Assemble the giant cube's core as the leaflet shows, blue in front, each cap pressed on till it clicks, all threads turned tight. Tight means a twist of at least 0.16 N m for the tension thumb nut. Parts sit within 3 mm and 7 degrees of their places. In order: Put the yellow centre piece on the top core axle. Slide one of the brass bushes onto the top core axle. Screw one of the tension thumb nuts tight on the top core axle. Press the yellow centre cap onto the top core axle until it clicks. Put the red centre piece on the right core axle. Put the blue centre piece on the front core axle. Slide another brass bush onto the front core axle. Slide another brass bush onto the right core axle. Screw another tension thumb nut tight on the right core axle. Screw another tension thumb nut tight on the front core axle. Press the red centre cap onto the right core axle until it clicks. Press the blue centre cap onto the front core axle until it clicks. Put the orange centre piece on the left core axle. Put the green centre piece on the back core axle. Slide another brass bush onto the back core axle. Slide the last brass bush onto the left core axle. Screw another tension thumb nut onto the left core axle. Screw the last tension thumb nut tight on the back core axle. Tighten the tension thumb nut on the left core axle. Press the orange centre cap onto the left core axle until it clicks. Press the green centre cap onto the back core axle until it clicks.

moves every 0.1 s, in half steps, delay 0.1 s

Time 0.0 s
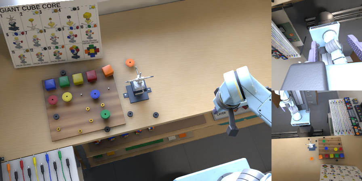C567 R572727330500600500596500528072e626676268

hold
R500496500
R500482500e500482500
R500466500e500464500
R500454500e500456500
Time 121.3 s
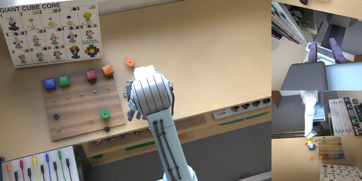C567 R504803346475582448584545531032e515693329

R410564490498528467500e397558475
R422560494500526469500e405560473
R434554495499524473500
R460536498500518482500
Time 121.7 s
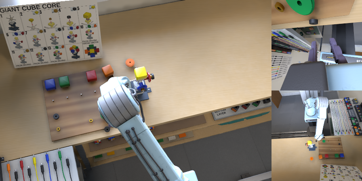C567 R485817343486586451597523512032e493705324

R478522500500512488500
hold
R498504500500502498500
hold
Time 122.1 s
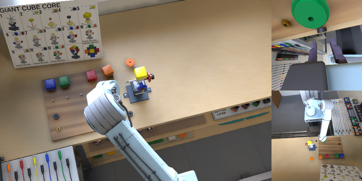C567 R479823343490587452599513502032e486711322

R500500500
hold
hold
R500510498
R501520496500498502500
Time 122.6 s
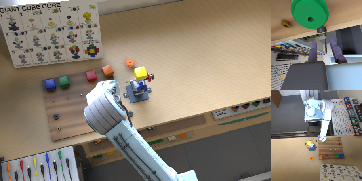C567 R479823343490587452599512502032e486711322

R499526496
R498528498
R498524500
R500516500500500500479
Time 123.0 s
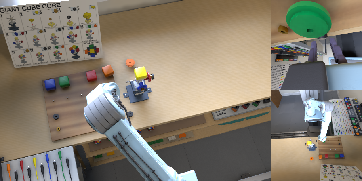C567 R479828342490587451599513503032e485715323

R502508500
hold
hold
R502500500
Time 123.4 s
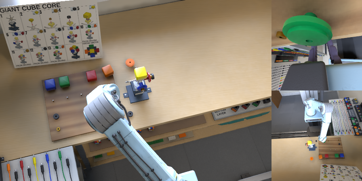C567 R479830342490587451599513503025e485717324

hold
hold
R500486500
R502470500502502500500
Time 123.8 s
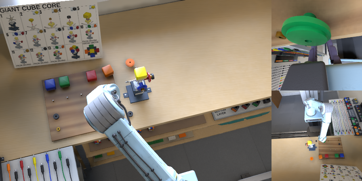C567 R479830342490587451599513503024e485716324

R513460507510506510500
R525456515518510522500e545438499
R548446526526514532500
R566438536533518539500
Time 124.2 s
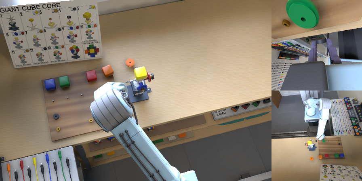C567 R483821345477589461597524499024e491707323

R580434540536520542500
R585434544538520542500e635432519
R585436544538520542500e629450516
R586438548540520545500e629468520
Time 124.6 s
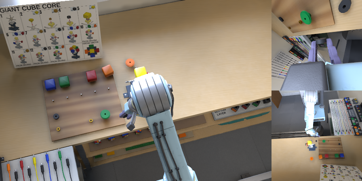C567 R500807354446584491584554497024e517690328

R587442552540520547500e628486524
R583446553540520547500
R571454553536518542500
R550468545530514535500
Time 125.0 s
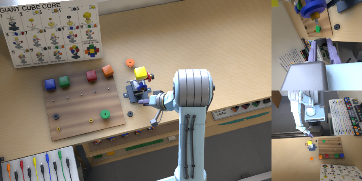C567 R519794365423559523561579505024e544686332

R526484532522510525500
R511494518513506515500
R500498508507504507500
hold
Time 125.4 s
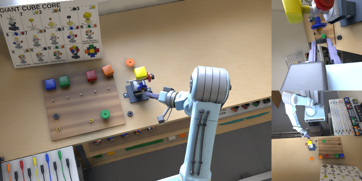C567 R524791371416542535549586513025e557690336

hold
hold
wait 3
R490506498502502500500
R478512496504504501500
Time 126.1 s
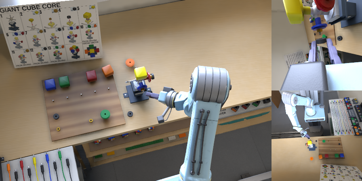C567 R524791371416541536548587513025e558690336

R474514497
R478510500
R487506505
R494502509
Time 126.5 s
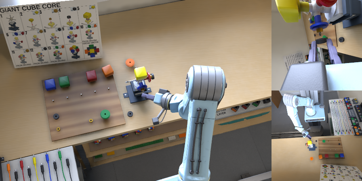C567 R519793371417540538548587513025e555692338

R495500513
R495500513
R498500510
hold
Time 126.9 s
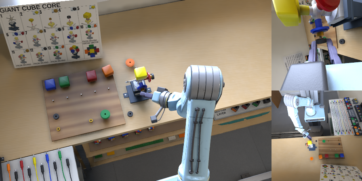C567 R518794374417541538548587513025e554693339

hold
R502498500497500516500
R502496500491500533500
R502496500490502539500
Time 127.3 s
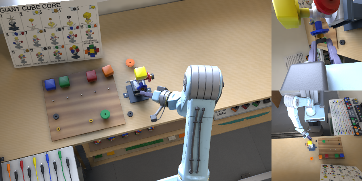C567 R518794374415538537545589512024e555694340

R502498500491502535510
R502498500494500521504
hold
R502502500500500502500
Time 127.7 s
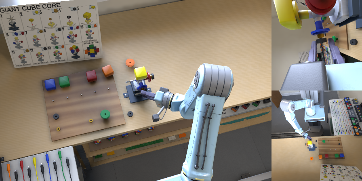C567 R518793374409519536522597506029e565702345

R500502502
R498500510
R497500516501500496500
R505502515502500488500
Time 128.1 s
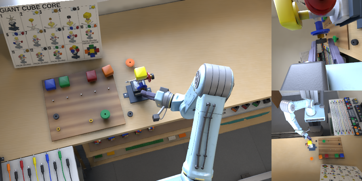C567 R518793375408518536521598506029e565703345

R515502509504500478500
R519494508507502473500
R517488505508502471500
R498490498505500475500
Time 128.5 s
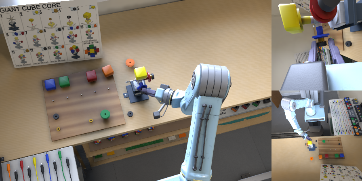C567 R521792377412530537536593510029e560695340

R477498493504500478500
R463512491503500486500
R457522489
R461524490
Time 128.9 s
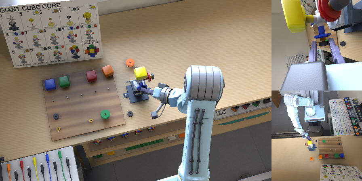C567 R517792376417541538548587512030e553692338

R475522493
R498512500
R520500504
R535488509
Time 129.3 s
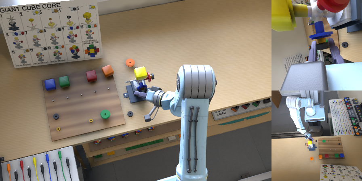C567 R513796375417541538548587513029e551695341

R545480511
R541478510
R527480507
R504488501
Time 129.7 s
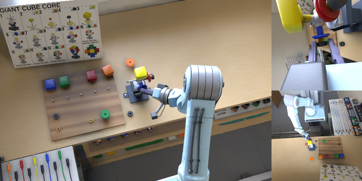C567 R519792377417540538548587513029e554693339

R481498494
R465512491
R457522489
R461524490
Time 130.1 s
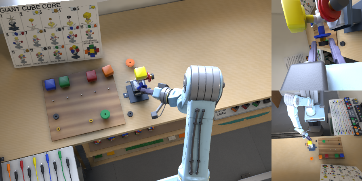C567 R517792376417541538548587512030e553692338

R477522493
R500512500
R520500504
R535486509
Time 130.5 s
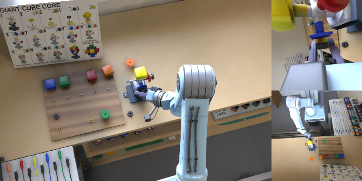C567 R512796375417541538548587513029e550695341

R545480511
R539478510
R527480507
R504490501
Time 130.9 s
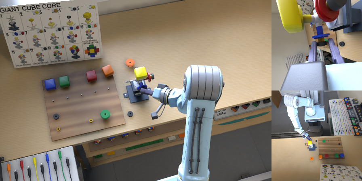C567 R519792377417540538548587513029e554693339

R480498496
R463512491
R459522490
R463524491
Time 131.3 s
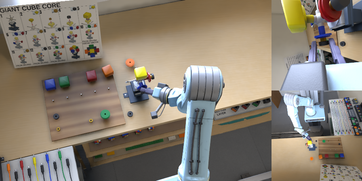C567 R517792376417541538548587512030e553692338

R475522493
R487514495
hold
hold
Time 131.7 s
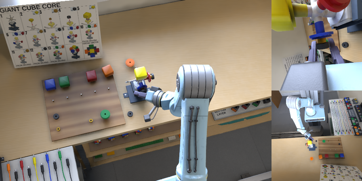C567 R511796375417541538548587513029e550696341

hold
R511498504
R525494507
R537486509
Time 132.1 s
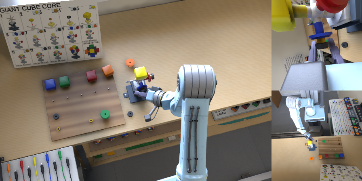C567 R513796375417541538548587512029e550696341

R543480511
R541478510
R529480508
R502488500
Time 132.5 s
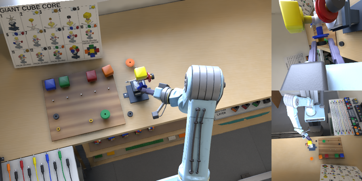C567 R520792377417541538548587513029e555693338

R478498496
R463512491
R457522489
R463526491
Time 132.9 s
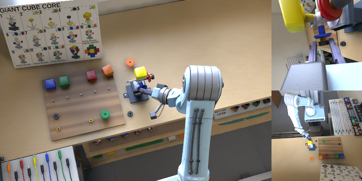C567 R516793376417541538549587512030e553692338

R477522493
R498512500
R520500504
R535486509
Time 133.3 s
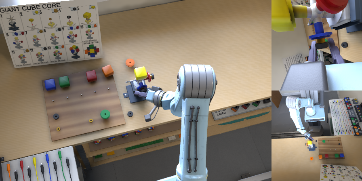C567 R513796375417541538548587513029e550695341

R544480513
R540478512
R525480507
R504490501
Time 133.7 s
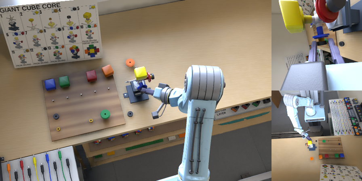C567 R520792377417540538548587513029e555693339

R480498496
R465512491
R459522490
R463524491
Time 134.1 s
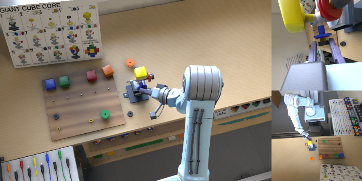C567 R516793376417541538548587512030e553692338

R477522493
R498512500
R520500504
R535486507
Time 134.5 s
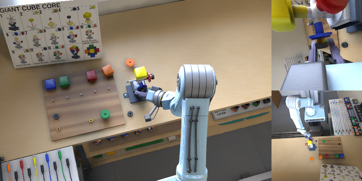C567 R513796375417541538548587512029e550696341

R543478511
R540478512
R527480507
R504490501
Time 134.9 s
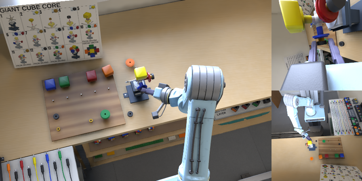C567 R520792377417541538548587513029e555693338

R478498496
R463512491
R459522490
R463524491
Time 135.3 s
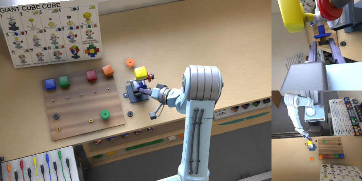C567 R516793376417541538548587512030e553692338

R475522493
R498512500
R517500505
R525488507
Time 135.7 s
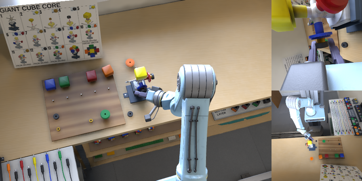C567 R513796375417541538548587512029e550695341

R525482507500500500483
R519488506
R508498502500500502500
R504498501497500516500
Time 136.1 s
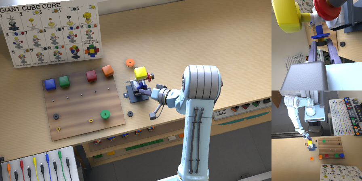C567 R517794376417540538548587512024e553694339

R504496501492500531500
R504496501490500539500
R504496501491502537500
R504498501495502524500
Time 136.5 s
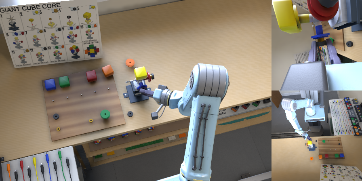C567 R517793376410524536528596508024e561699343

hold
hold
R502500500495500517500
R504498501491500533500
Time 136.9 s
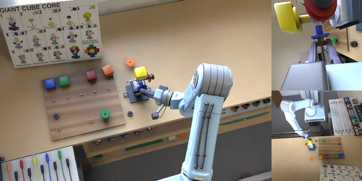C567 R517793376408518536522597506024e564703345

R504498501490500541500
R504500501490500539500
R504502501493500525500
hold
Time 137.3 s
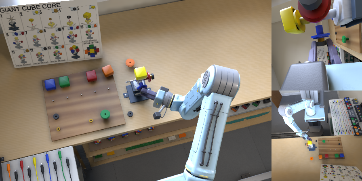C567 R518792376406495535495600499025e574713349

hold
R502504500498502502510
R502504500498502502508
hold
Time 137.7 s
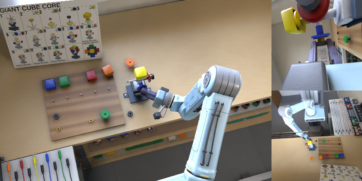C567 R518792377407494536493600499028e576714349

R502504500
hold
R507502495
R513500488
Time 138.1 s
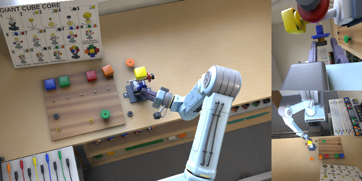C567 R518792376407494536493600498033e576715349

R518500479
R520500473500498498500
R501496474499494485500
R478490477498492471517
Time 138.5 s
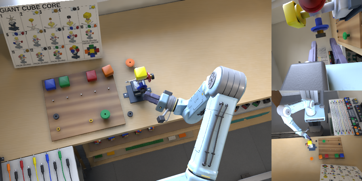C567 R522792372406496535495600498033e579714348

R441482480496488456500
R416478481496486450500e373398452
R401478484496486448500e374402436
R400478488496488448500
